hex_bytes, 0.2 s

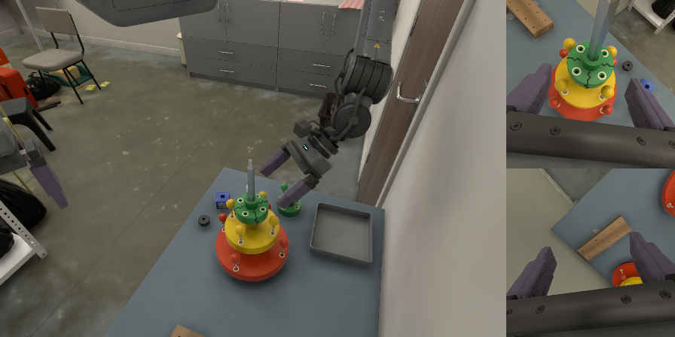R -307 280 227, 0 100 0, 79 0 61, 94. L 45 441 437, -71 66 -23, -31 0 95, 94. Base. Camera 1429, 0 67 75, 100 1 0

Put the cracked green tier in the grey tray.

80080080080080080000080B7F87FF80280E7FA000800800800
